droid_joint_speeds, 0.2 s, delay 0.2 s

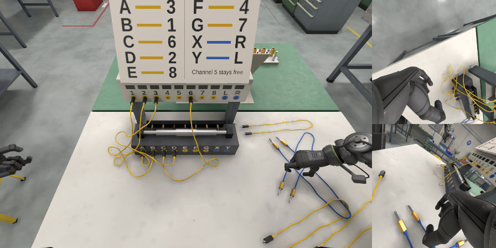R joints 15 77 -44 89 -58 59 93, 360 -389 80, -12 5 -99, 26 97 2, 24, tips 13 14 90, 13 64 91, 5 37 62, -8 34 55, -18 33 50. L joints 104 107 -120 96 -50 68 -95, 357 442 238, 36 -92 -17, 0 -18 98, 23, tips 14 -15 91, 14 -64 92, 6 -37 62, -8 -34 55, -18 -33 50. Torso joints 865. Base. Head 0 53. Camera 126 0 677, 61 0 -80, 0 -100 0

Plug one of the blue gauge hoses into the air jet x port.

[0.01, -0.20, -0.08, -0.22, -0.10, -0.03, 0.06, 0.71, 0.000, 0.000, 0.000, 0.000, 0.000, 0.000, 0.000, 0.000, 0.000, 0.000, 0.000, 0.000, 0.000, 0.000, 0.000, 0.00, 0.00, 0.00, 0.00, 0.00, 0.00, 0.00, 0.71, 0.000, 0.000, 0.000, 0.000, 0.000, 0.000, 0.000, 0.000, 0.000, 0.000, 0.000, 0.000, 0.000, 0.000, 0.000, 0.000, 0.000, 0.000, 0.00, 0.00, 0.00]
